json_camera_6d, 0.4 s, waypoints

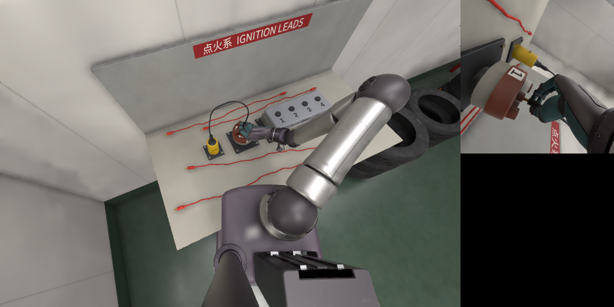R 67 -137 837, -56 -66 49, -82 50 -26, 9, tips 16 33 124, 23 59 126, 6 56 126, -10 43 56, -22 42 51. Base. Camera 838, 0 -43 -90
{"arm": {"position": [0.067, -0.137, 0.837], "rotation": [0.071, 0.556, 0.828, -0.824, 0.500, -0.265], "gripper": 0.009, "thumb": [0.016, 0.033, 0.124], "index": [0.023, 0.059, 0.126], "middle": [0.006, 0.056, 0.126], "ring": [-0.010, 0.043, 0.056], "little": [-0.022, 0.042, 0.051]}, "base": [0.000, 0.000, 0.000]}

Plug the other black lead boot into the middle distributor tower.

{"arm": {"position": [0.066, -0.134, 0.842], "rotation": [0.072, 0.556, 0.828, -0.824, 0.500, -0.264], "gripper": 0.000, "thumb": [0.022, 0.057, 0.115], "index": [0.022, 0.044, 0.120], "middle": [0.005, 0.048, 0.122], "ring": [-0.010, 0.043, 0.056], "little": [-0.021, 0.042, 0.050]}, "base": [0.000, 0.000, 0.000]}
